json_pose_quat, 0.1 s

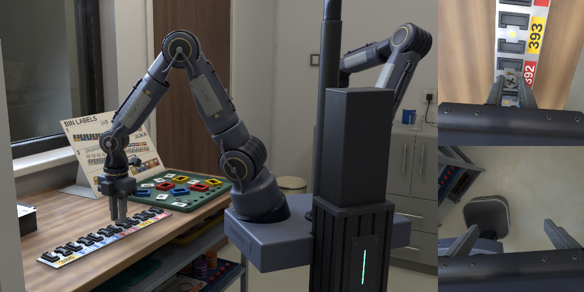R 337 -289 223, 0 0 -100, 0 -100 0, 110. L 189 530 44, -1 0 -100, -81 -59 1, 23. Base. Camera -1039 678 523, 92 -34 -22, -34 -94 0
{"right": {"position": [0.337, -0.289, 0.223], "rotation": [0.000, -1.000, 0.000, 0.001], "gripper": 0.110}, "left": {"position": [0.189, 0.530, 0.044], "rotation": [0.002, 0.891, -0.454, -0.002], "gripper": 0.023}, "base": [0.000, 0.000, 0.000]}

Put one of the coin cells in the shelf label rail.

{"right": {"position": [0.337, -0.290, 0.223]}, "left": {"position": [0.190, 0.529, 0.044], "rotation": [0.002, 0.891, -0.455, -0.002], "gripper": 0.015}}
